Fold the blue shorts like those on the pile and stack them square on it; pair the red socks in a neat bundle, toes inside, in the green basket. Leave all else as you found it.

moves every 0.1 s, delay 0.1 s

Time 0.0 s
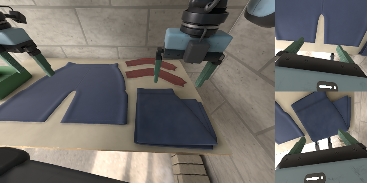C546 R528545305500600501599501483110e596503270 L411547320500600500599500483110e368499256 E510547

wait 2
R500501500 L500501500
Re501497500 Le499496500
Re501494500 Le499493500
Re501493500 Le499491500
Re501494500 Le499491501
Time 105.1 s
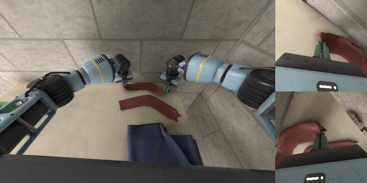C548 R550618358500600500580500440004e592544295 L475618371494598518595500533004e425557305 E503549

R501485490 L501485491498501500500
R501487488e510487496 L501487489498501500500
R501488484 L502489486498501499500
R501489479 L502490482497501499500
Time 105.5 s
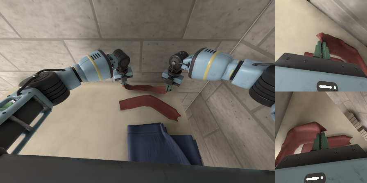C548 R550612353500600500580500440004e597539293 L476612367495599516595500532004e422555305 E503549

R502491476500501499500 L502490479497500499500
R502492475 L503492478497500499500e488495498
R502495475499501500500 L502495478497501499500
R502497477 L502497479497501499500
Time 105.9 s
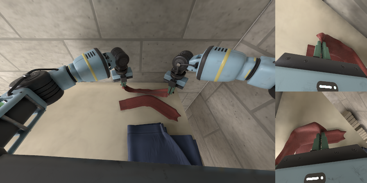C548 R551608343500600501579500439004e604535289 L477608358496599512595500531004e417554304 E503549

R502500479500501500500 L502501481497501500500
R502503480 L502503482498501500500
R501506482499502500500 L502506484498501499500
R501508483 L501507485498501499500
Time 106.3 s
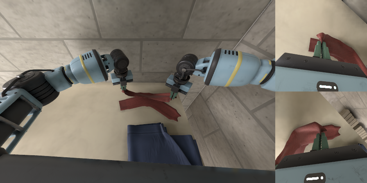C548 R551608333500600500578500438004e610535286 L478608349497600509596500529004e414556303 E503549

R501509485500501500500 L502509487498501500500
R501509486500501500500 L502509488498501500500
R501508488500501500500 L501509490498502499500
R501507490500501500500 L500508492
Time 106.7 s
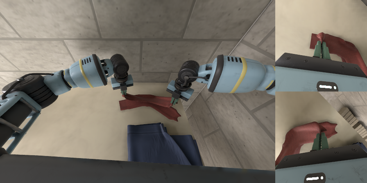C548 R552612327500600500577500436004e612537284 L478612344498600506596500528004e412558302 E503549

R500505494 L500505495
hold
hold
hold
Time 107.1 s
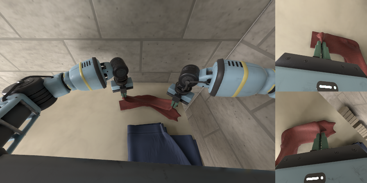C548 R552613325500600500576500435004e613537283 L478613342499600505596500527004e411559302 E503549

hold
R500504497 L501504497499500500500
R501509494 L501509494
R501513492e500502500 L501513493498500500500
R501515492 L501516493498500500500
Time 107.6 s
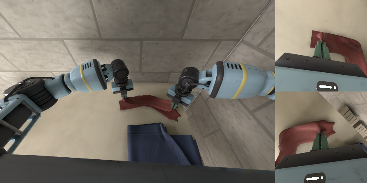C548 R552617322500600500576500435004e613538283 L479617340499600504596500527004e411561301 E503549

R500517493 L501517494498500499500
R500517495 L501517496498500499500
R500515497 L500515497e500504499
R500513499 L500512498499500500500
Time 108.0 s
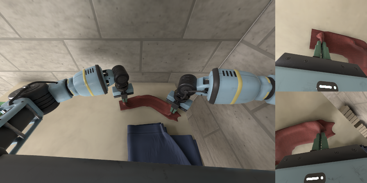C548 R552624320500600500576500436004e614541283 L479624338500600501596500527004e412564300 E503549

R500507499 L500507499
hold
L500500500
hold
R501500500500500500506 L499500500500500500506
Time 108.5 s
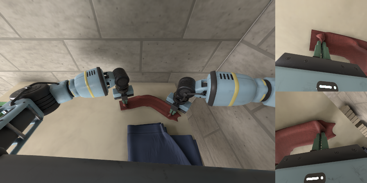C548 R552626320500600500576500436004e613542283 L479626338500600500596500527004e412565300 E503549

R502500499 L498499500
R503499498500500500510 L496499499500500500512
R504499497 L495499498
R504499497500500500510 L495499498500500500510
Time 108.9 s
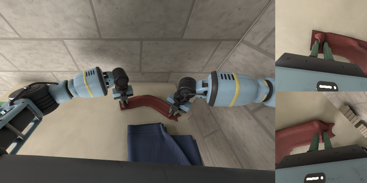C548 R553625319500600500576500435020e615542282 L478625337500600501596500527020e410565300 E503549

R504499496 L495499499
R504499496500500500510 L495499499500500500510
R504499497 L495499499
R504498497500500500510 L495499499499500500510
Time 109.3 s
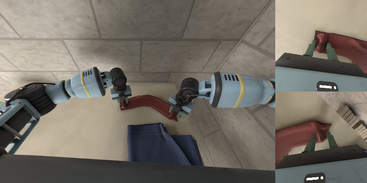C548 R555625318500600500576500435040e616542281 L476625337500600501596500527040e408565299 E503549

R504498497 L495499499
R503498497 L496498499500500500500
R502495498 L498494499
R501492499 L499491499
